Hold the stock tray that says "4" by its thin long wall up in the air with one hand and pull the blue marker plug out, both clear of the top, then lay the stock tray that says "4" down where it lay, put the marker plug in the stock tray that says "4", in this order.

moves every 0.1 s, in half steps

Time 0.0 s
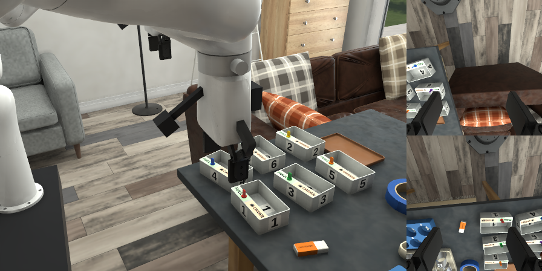C528 R507575376500600500462500592089e443501291 L470561494500600500462500592089e367520494

R500500500500500500460 L500500500500500500460
R502502505501502503460 L502500496500500500460
R502506514500506504460 L503502493501498498460
R506514529503514508460 L505506485502498496460
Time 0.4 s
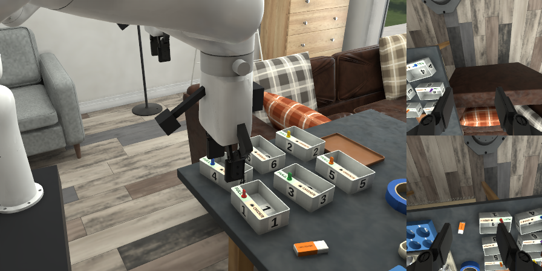C528 R507576378498600500464499593055e443501293 L471561493501600500461500592051e367520494

R508522544503522512460 L507510477503496493465
R512526554505530518478 L512514466506496492500
R513530561504532520500 L516518457507494490500
R514530564507534519500 L520518450508492488500
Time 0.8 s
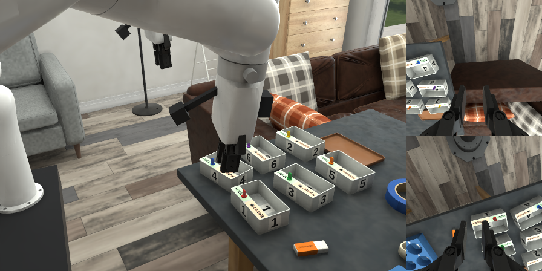C528 R509581389487599504484494599022e447502305 L473564485506600504458499591026e365519493

R513532566507534519500 L521520446507490486500
R514530569506534520500 L521522441508492484500
R513530566506532520500 L520522443507492486500e498496495
R513530566507532519500 L520522443507492486500e503494493
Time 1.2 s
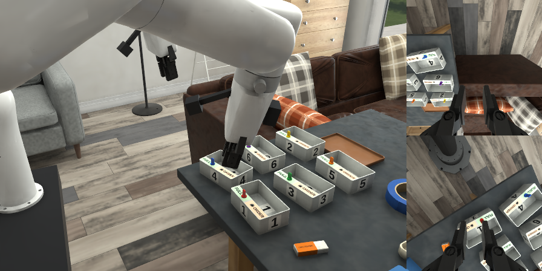C528 R512587402475596512509490599022e452507319 L477568474516598510452498588026e364518491

R513532566507534519500 L523522442509490486500e505490489
R514530569506534520500 L521522441510492485500
R514530569508534521500 L522520444510492485500
R515530567508534520500 L520522443507492486500
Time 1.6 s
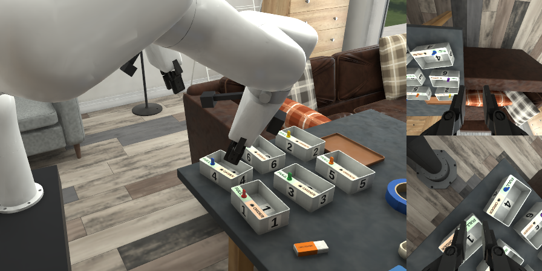C528 R515593416466591522533489594022e458514330 L482572463524595518446497584026e366515488

R513530566507534519500 L521522441507492486500
R513530566507534519500 L520522443507490486500
R515530567506534520500 L520520443508490484500
R515530565506534520500 L520520443510492485500e523480466
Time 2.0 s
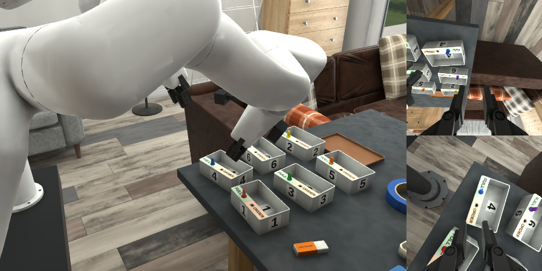C528 R517599429461586534555493583022e464522337 L486576451532591525441499581026e370510481

R514530569507534519500 L520520450509494486500
R513528566507534519500 L517518455506494487500
R513528561507532519500 L514512462505494489500
R513522551507526514500e512532521 L511510472503496493500
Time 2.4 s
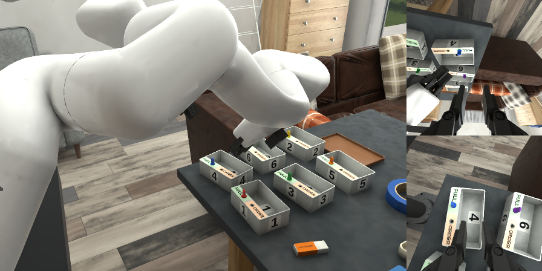C528 R520605442459579546573499568022e469530342 L489580443537587531437499578026e374506474

R507516537505518509500 L508506479503498495500
R504506520505510504500 L503504490
R503500508
R503504499500502500500
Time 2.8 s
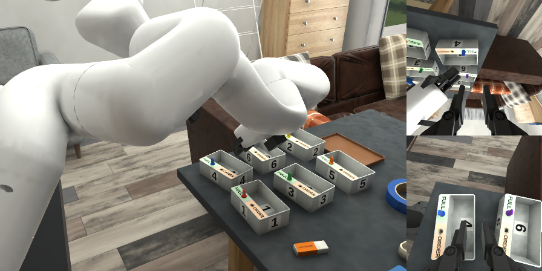C528 R521607445459577550577500564022e470533344 L490581440539587532436500577026e375505471

hold
R497498501500500500500
R500500500
R498508504
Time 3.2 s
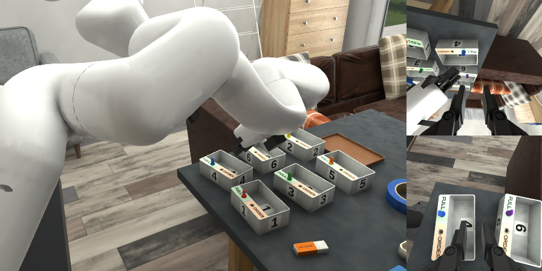C528 R521606445459577550577500564022e470533344 L490581441539587532436500577026e375505471

R494520508
R489536513
R489544513
R491546509
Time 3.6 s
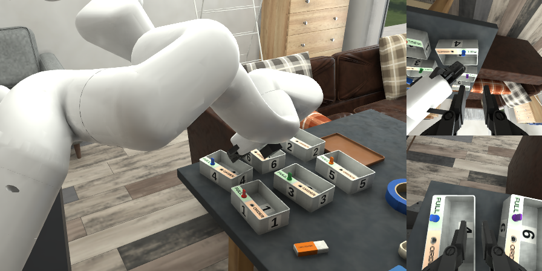C528 R519614448459577549577500564022e470536346 L490581441539587532437500577026e375505471

R496540503
R500528500
R501520498
R500510500
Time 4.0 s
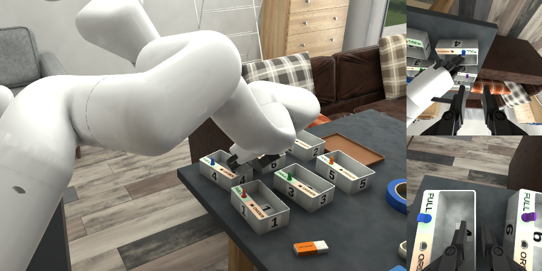C528 R519619448459577550577500564022e471538347 L490581441539587532436500577026e375505471

hold
hold
R500500500500500500478
hold
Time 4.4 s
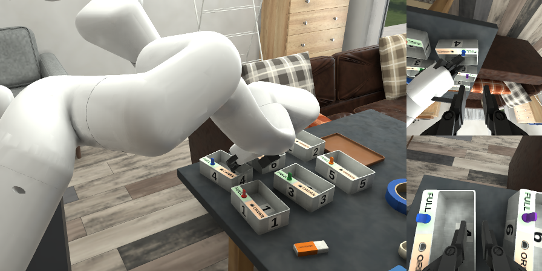C528 R519619448459577550577500564019e471538347 L490581441539587532436500577026e375505471

hold
hold
hold
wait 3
R500490500 L506500501
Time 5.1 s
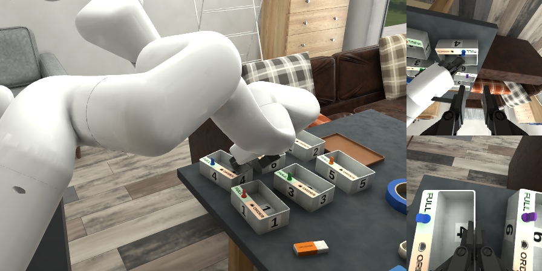C528 R519619448459577550577500564002e471538347 L490581441539587532436500577026e375505471

R500476500 L513502500
R500454500 L525504499
R500440500 L534508499
R500430500 L542510500
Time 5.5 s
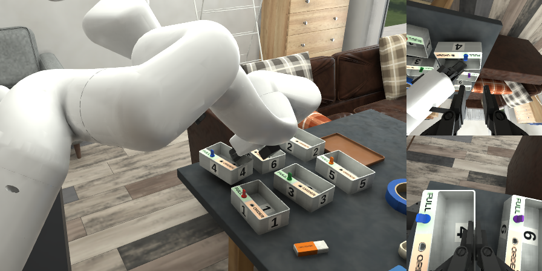C528 R519612448459577550577500563002e470535346 L495582440539587532436500577026e378504467

R500430500 L538510498
R502442501e492488494 L531506499
R502460501 L520502501
R497482501 L511502501
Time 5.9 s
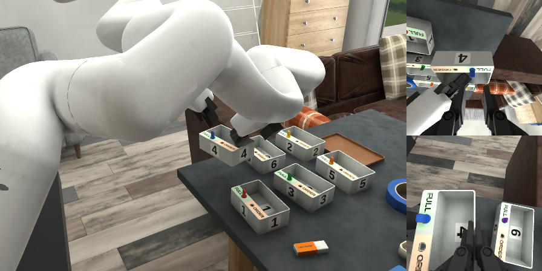C528 R519600448459577550577500564002e469532344 L501583440538587532436500577026e382502459

hold
hold
hold
L502504501
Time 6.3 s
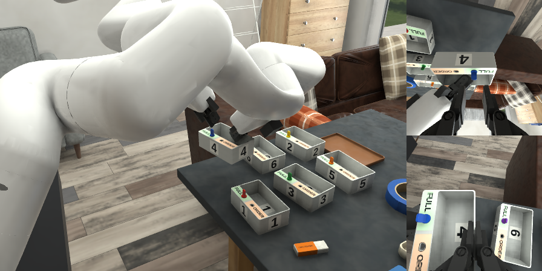C528 R519599448459577550577500564002e469532344 L501583440539587532437500577026e383502458

L504510502
L505518504
L505524504
L505528507
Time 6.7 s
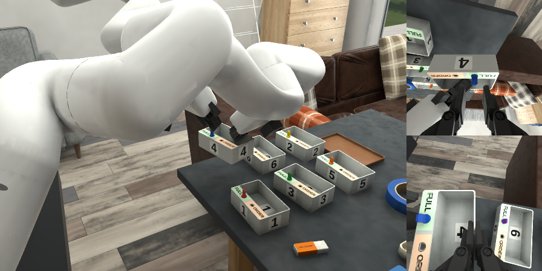C528 R519599448459577550577500564002e469532344 L502587441539587532436500577026e384502455

L506528505
L506522505
L505514504
hold
